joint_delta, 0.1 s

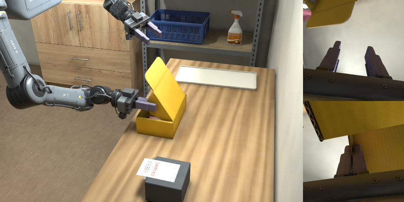R joints 22 13 -93 75 82 -23 32, 497 -59 127, 100 -5 -4, 5 100 3, 6. L joints 14 71 -62 138 22 -28 33, 433 160 301, 82 -48 -32, 55 81 21, 52. Torso joints 559. Base. Camera 809 -1057 784, -26 81 -52, 96 29 -2

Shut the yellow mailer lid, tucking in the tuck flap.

R500499500497501504504494 L614542546439261640621500 B500500500
